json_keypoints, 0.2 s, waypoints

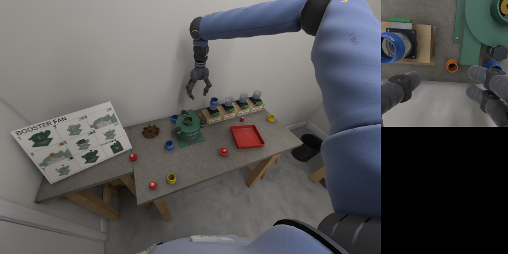R 893 -189 1021, 0 1 -100, -20 98 1, 63, tips 0 -44 177, 15 42 178, -15 42 178. Base. Camera 138 -18 1535, 68 -11 -73, -16 -99 0
{"arm": {"points": [892.5, -190.2, 1141.0, 901.1, -229.6, 1020.5, 884.5, -147.8, 1021.5], "thumb": [0.0, -44.0, 176.7], "index": [15.2, 41.9, 178.1], "middle": [-15.2, 41.9, 177.7]}, "base": [0.0, 0.0, 0.000]}

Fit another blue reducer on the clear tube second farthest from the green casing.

{"arm": {"points": [895.0, -127.4, 1133.5, 904.3, -166.9, 1013.0, 887.6, -84.8, 1014.0], "thumb": [0.0, -43.8, 176.8], "index": [15.2, 42.3, 178.1], "middle": [-15.2, 42.4, 177.8]}, "base": [0.1, 0.2, 0.000]}
